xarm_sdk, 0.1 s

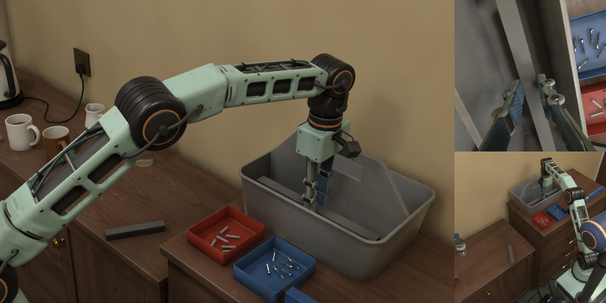R 636 -211 251, 3 0 -100, -100 1 -3, 23. Camera -204 -720 922, 64 58 -50, 69 -73 4
arm.set_servo_cartesian([636.5, -210.6, 251.0, -178.6, 0.0, -90.4])
arm.set_gripper_position(141)

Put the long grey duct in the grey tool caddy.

arm.set_servo_cartesian([637.3, -210.0, 219.0, -179.7, -0.2, -90.4])
arm.set_gripper_position(84)
